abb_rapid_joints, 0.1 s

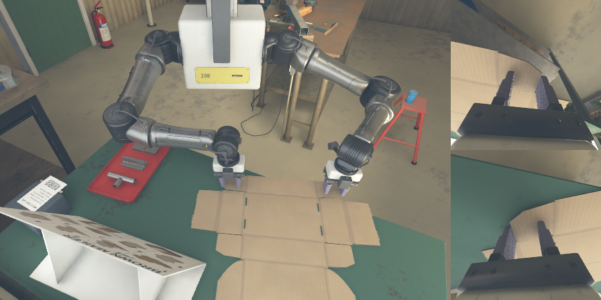R joints 78 14 -89 96 79 -85 87, 478 38 860, 1 8 -100, 8 99 8, 41. L joints 62 62 -66 101 81 -89 32, 504 371 860, 0 -7 -100, 7 99 -7, 42. Torso joints 258. Base. Camera 1096 41 1605, -72 -2 -70, -3 100 -1
T_ROB_R: MoveAbsJ [78.5,13.8,-89.2,96.3,78.7,-85.0,87.2], vmax, fine, tool0;
T_ROB_R: g_MoveTo 41.2;
T_ROB_L: MoveAbsJ [62.1,62.1,-66.3,101.1,80.9,-88.8,32.0], vmax, fine, tool0;
T_ROB_L: g_MoveTo 41.7;
Set_torso [257.7];
Set_base [0.0,0.0,0.0];

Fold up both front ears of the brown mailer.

T_ROB_R: MoveAbsJ [78.1,16.8,-88.9,100.4,78.9,-84.5,85.1], vmax, fine, tool0;
T_ROB_R: g_MoveTo 39.8;
T_ROB_L: MoveAbsJ [60.5,63.7,-66.0,108.1,81.1,-88.3,39.8], vmax, fine, tool0;
T_ROB_L: g_MoveTo 40.3;
